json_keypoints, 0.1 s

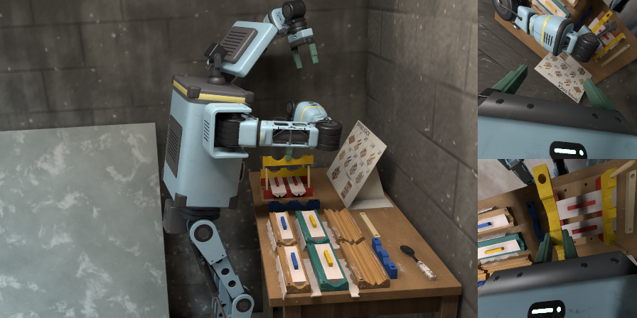R 315 -36 199, -18 5 -98, 28 96 0, 20. L 383 -82 589, 14 -25 -96, -13 96 -26, 110. Base. Camera -462 -1904 877, 27 91 -32, 95 -30 -5
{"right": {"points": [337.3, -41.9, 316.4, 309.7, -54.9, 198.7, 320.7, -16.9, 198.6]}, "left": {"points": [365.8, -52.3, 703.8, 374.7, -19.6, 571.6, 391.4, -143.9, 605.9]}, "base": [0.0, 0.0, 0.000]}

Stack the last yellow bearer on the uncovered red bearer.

{"right": {"points": [338.2, -37.9, 301.4, 313.3, -41.6, 183.6, 318.8, -22.3, 183.6]}, "left": {"points": [365.8, -51.9, 704.0, 374.8, -19.3, 571.8, 391.5, -143.6, 606.2]}}
